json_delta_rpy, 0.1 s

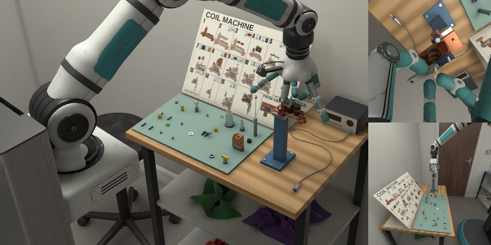R 677 -153 227, 4 2 -100, 99 10 4, 19, tips 0 -18 133, 112 -36 130, 10 14 133, -10 14 133, -111 -36 131. Base. Camera -444 -944 1162, 54 60 -59, 71 -70 -6

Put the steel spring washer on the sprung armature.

{"arm": {"position": {"x": -3.0, "y": 19.7, "z": 1.0}, "grip": 0.13}}
